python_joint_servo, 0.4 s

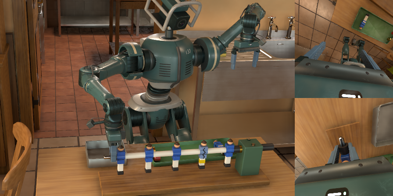R joints 94 57 -96 61 -87 88 -74, 540 -477 138, 1 0 -100, -98 22 -1, 29. L joints -14 136 43 110 139 -91 44, 345 234 372, 0 0 -100, 0 -100 0, 110. Torso joints 364. Base. Camera 1870 -972 984, -83 39 -39, 41 91 5
right.servo_j([1.642, 0.987, -1.673, 1.056, -1.517, 1.542, -1.287])
right.gripper.move(0.029)
left.servo_j([-0.248, 2.375, 0.743, 1.928, 2.419, -1.583, 0.776])
left.gripper.move(0.110)
torso.move(0.364)
base.move(0.000, 0.000, 0.000)

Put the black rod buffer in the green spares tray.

right.servo_j([1.636, 1.031, -1.664, 0.957, -1.522, 1.550, -1.429])
right.gripper.move(0.000)
